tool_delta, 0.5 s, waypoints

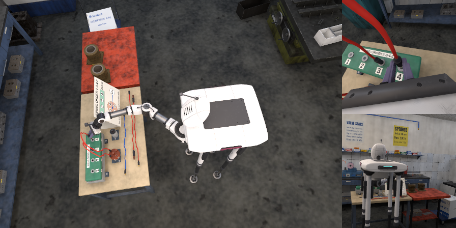R -732 1799 635, -59 70 -40, -54 2 84, 19. Base. Camera 2018, -3 91 42, 100 3 0

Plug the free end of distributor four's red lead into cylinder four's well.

R496501505500500500482 B500500500
